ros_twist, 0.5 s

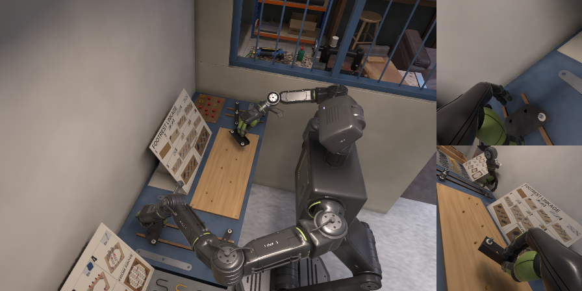R 333 -400 899, 26 21 -94, 75 57 33, 0, tips 15 41 124, 24 54 125, 7 54 126, -10 43 56, -22 41 51. L 630 140 861, -1 0 -100, -99 10 1, 67, tips 15 -6 124, 24 -88 125, 6 -88 125, -10 -40 66, -22 -39 60. Base. Camera 326 735 1950, 8 -70 -71, -99 -16 4

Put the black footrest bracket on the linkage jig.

right_twist: {linear: {x: -0.019, y: -0.068, z: -0.085}, angular: {x: -0.01, y: -0.01, z: 0.00}}
right_gripper: {position: 0.000}
right_thumb: {thumb_x: 0.000, thumb_y: 0.000, thumb_z: 0.000}
right_index: {index_x: 0.000, index_y: 0.000, index_z: 0.000}
right_middle: {middle_x: 0.000, middle_y: 0.000, middle_z: 0.000}
right_ring: {ring_x: 0.000, ring_y: 0.000, ring_z: 0.000}
right_little: {little_x: 0.000, little_y: 0.000, little_z: 0.000}
left_twist: {linear: {x: 0.001, y: 0.000, z: -0.001}, angular: {x: 0.00, y: 0.00, z: 0.00}}
left_gripper: {position: 0.068}
left_thumb: {thumb_x: 0.000, thumb_y: 0.000, thumb_z: 0.000}
left_index: {index_x: 0.000, index_y: 0.000, index_z: 0.000}
left_middle: {middle_x: 0.000, middle_y: 0.000, middle_z: 0.000}
left_ring: {ring_x: 0.000, ring_y: 0.000, ring_z: 0.000}
left_little: {little_x: 0.000, little_y: 0.000, little_z: 0.000}
cmd_vel: {linear: {x: 0.000, y: 0.000}, angular: {z: 0.000}}
